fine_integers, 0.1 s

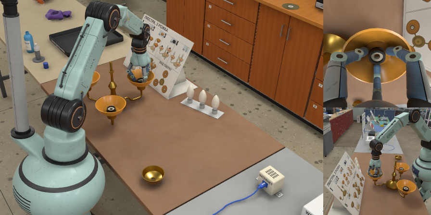R 523 187 107, 0 0 -100, 60 -80 0, 45, tips 0 -31 146, 27 15 146, -27 16 147. Base. Camera -629 -1047 1150, 59 56 -58, 69 -72 0
52301,18677,10665,-29758,-10020,11,4544,0,-3081,14614,2675,1480,14606,-2653,1559,14661,0,0,0

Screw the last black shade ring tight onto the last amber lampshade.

52315,18679,10670,-26599,-16691,16,4575,0,-3030,14611,2675,1580,14706,-2627,1533,14652,3,5,0
